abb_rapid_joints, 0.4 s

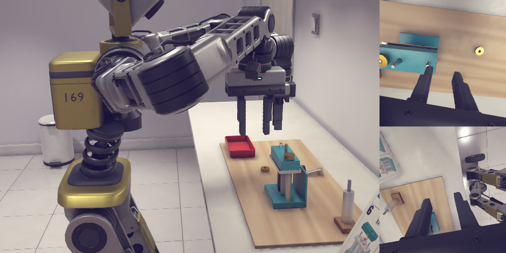R joints 121 70 -99 128 -69 100 -31, 317 -266 294, 0 0 -100, -100 0 0, 37. L joints 100 24 -98 95 99 -85 -117, 444 65 201, 0 0 -100, 12 99 0, 32. Torso joints 432. Base. Camera 140 -1178 581, 5 96 -29, 100 -6 -3
T_ROB_R: MoveAbsJ [121.3,70.3,-98.5,127.7,-69.0,100.3,-31.4], vmax, fine, tool0;
T_ROB_R: g_MoveTo 36.9;
T_ROB_L: MoveAbsJ [100.0,24.2,-98.3,94.9,98.7,-85.3,-117.4], vmax, fine, tool0;
T_ROB_L: g_MoveTo 32.0;
Set_torso [431.6];
Set_base [0.0,0.0,0.0];

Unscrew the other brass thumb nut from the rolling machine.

T_ROB_R: MoveAbsJ [121.3,70.3,-98.5,127.7,-69.0,100.2,-31.3], vmax, fine, tool0;
T_ROB_L: MoveAbsJ [97.1,5.6,-95.9,79.4,97.9,-86.2,-157.0], vmax, fine, tool0;
